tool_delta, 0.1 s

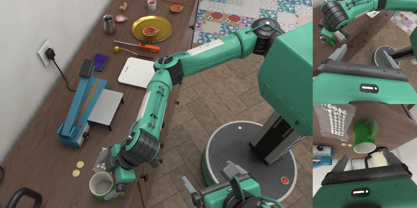R -164 760 228, -60 78 -18, 29 -1 -96, 110. L 126 573 180, -25 68 69, 95 1 33, 110. Camera 890, 0 83 56, 100 0 0

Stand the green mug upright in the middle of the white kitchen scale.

R509500529 L500500500
